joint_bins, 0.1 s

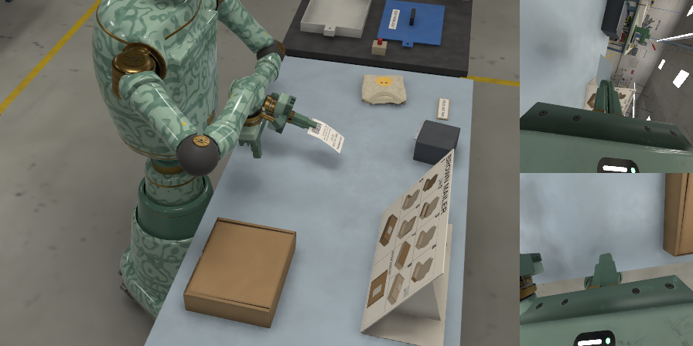R joints 87 43 -94 135 -140 100 60, 336 -127 170, 10 8 -99, 5 -100 -7, 0. L joints 40 24 -85 121 4 -118 33, 441 63 148, 95 6 -31, 31 2 95, 0. Torso joints 358. Base. Camera 810 -1489 1366, -24 71 -66, 95 31 -1

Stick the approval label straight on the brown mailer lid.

128 128 128 128 128 128 127 0 128 128 128 127 128 128 128 0 128 128 124 128
